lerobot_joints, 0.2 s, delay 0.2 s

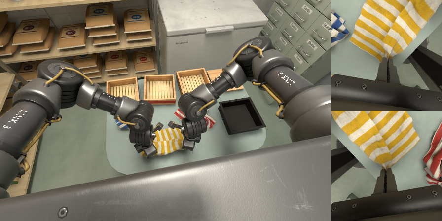R joints 72 16 -125 116 -61 -33 120, 316 -152 96, 0 0 -100, 92 -39 1, 3. L joints 72 -2 -123 105 -63 -25 130, 317 35 97, 0 0 -100, -92 -39 0, 3. Torso joints 930. Camera 115 -12 808, 48 -9 -87, -18 -98 0
{"right_j1.pos": 72.0, "right_j2.pos": 16.2, "right_j3.pos": -124.9, "right_j4.pos": 116.4, "right_j5.pos": -60.5, "right_j6.pos": -32.9, "right_j7.pos": 119.8, "right_grip.pos": 3, "left_j1.pos": 72.3, "left_j2.pos": -2.4, "left_j3.pos": -123.1, "left_j4.pos": 105.0, "left_j5.pos": -62.8, "left_j6.pos": -25.0, "left_j7.pos": 129.5, "left_grip.pos": 2, "t1.pos": 929.9}

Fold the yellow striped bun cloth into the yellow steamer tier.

{"right_j1.pos": 71.8, "right_j2.pos": 16.0, "right_j3.pos": -124.1, "right_j4.pos": 112.3, "right_j5.pos": -59.1, "right_j6.pos": -30.3, "right_j7.pos": 115.2, "right_grip.pos": 0, "left_j1.pos": 72.1, "left_j2.pos": -1.1, "left_j3.pos": -123.3, "left_j4.pos": 102.4, "left_j5.pos": -61.3, "left_j6.pos": -24.3, "left_j7.pos": 126.1, "left_grip.pos": 0, "t1.pos": 929.9}
